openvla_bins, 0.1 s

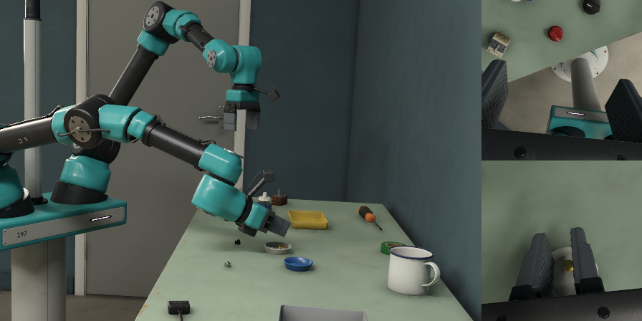R 95 157 1522, 83 40 39, 36 15 -92, 20. L 3 -101 1850, -4 99 14, -61 9 -79, 94. Camera 434, 4 -99 -14

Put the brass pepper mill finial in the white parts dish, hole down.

123 116 124 128 128 128 103 128 128 128 128 128 128 255
